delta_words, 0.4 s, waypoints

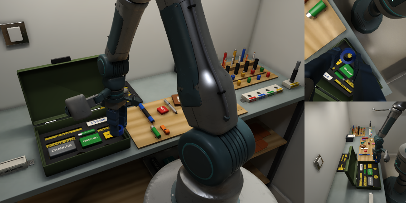R -117 610 683, -3 100 -9, -41 -9 -91, 39. Base. Camera 1572, 1 57 82, 100 -2 0

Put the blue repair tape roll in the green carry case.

R left 123 down 17 near 43 cw 21 tipleft 1 close 1 B500500500
